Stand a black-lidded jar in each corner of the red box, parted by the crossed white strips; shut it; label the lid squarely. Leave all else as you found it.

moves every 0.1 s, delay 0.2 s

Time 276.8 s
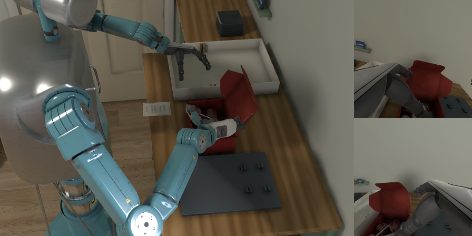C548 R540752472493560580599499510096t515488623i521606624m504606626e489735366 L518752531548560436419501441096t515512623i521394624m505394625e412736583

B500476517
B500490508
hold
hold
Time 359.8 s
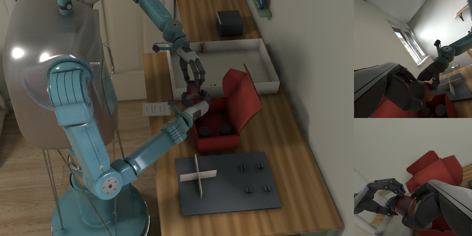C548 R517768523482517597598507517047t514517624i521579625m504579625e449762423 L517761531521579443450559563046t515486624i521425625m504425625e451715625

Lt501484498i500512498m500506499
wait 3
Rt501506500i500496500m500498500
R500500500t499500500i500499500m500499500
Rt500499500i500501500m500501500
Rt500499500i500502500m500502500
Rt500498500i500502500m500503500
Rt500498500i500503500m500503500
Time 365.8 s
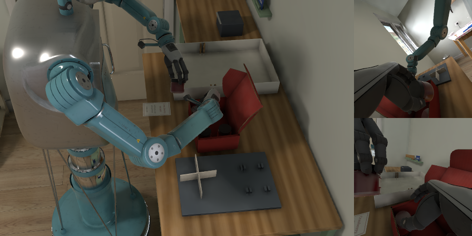C548 R526790534463580547563484576056t515511624i521582626m504582625e482749440 L503767541520587455450548572045t516486624i522425625m504426625e429728628

Le485531482
Le486529480
hold
Le496507494
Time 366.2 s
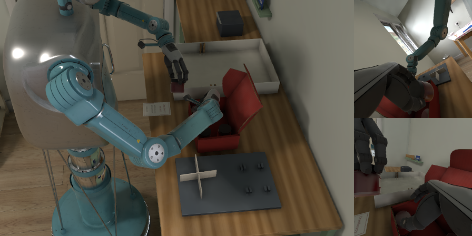C548 R526790534463580547563484576056t515511624i521582626m504582625e482749440 L503767541520587455450548572045t516486624i522425625m504426625e423740621

hold
hold
R500502499499500502500t500502500i500498500m500499500 L499503499503500500500
R502504498499500504500t500504500 L497507497506500500500
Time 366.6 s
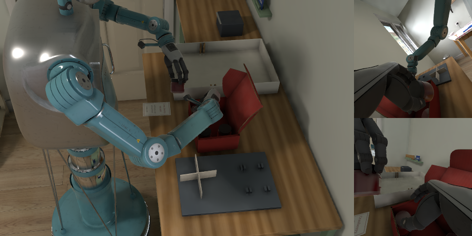C548 R526790534463580547563484576056t515511624i521582626m504582625e482749440 L503767541520587455450549572045t516486624i522425625m504426625e423742619

R504508498498500507500t500501500 L495513493510500500500
R506510497496500509500 L493519490515500500500
R507512497495500510500 L492525488520500500500
R506513497496500510500 L491528487522500500500e507521477
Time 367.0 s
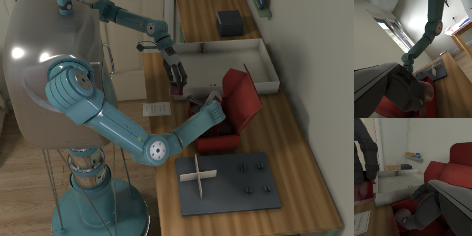C548 R527793533456578544564493577053t515513624i521581626m504581625e484748443 L501773539520593468450538578045t516486624i522425625m504426625e424743617

R503513499498500507500 L491529486521500500500e502528467
R499513501499500504500 L491529486520500500500e496531460
R497512502 L491529487517500500500e491528459
R496512503499500500500 L491528488513500500500e487524460
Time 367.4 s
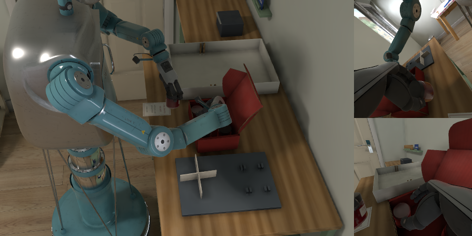C548 R528799533447575541564503577053t515513624i521581626m504581625e486745449 L497787534519598500450510586045t516486624i522425625m504426625e425754605

R496511503 L492527489510500500500e486519465
R496510503 L493525490509500500500
R497508503 L494522492507500500500
R498506502 L496519494505500500500
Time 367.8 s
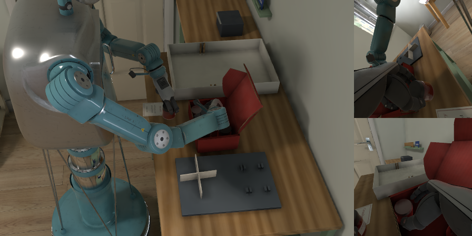C548 R526803534447575540563503577053t515513624i521581626m504581625e485746452 L494798530519597514450498586045t516486624i522425625m504426625e421762591

R498504501 L498515497
R499503501 L499511499501500500500
L500507500
Lt500483497i499511498
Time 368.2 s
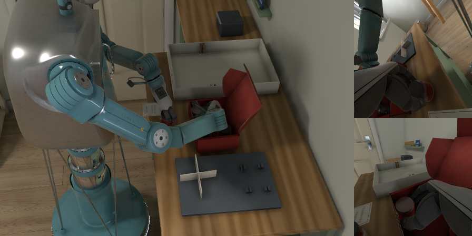C548 R526805534448575540564503577053t515513624i521581626m504581625e484747453 L493803529519597517449495586045t516486624i522425625m504426625e419763588

R500500500 L500501500
hold
hold
Rt500503500i500497500m500497500 L500499500t500487499i499508499m501504499
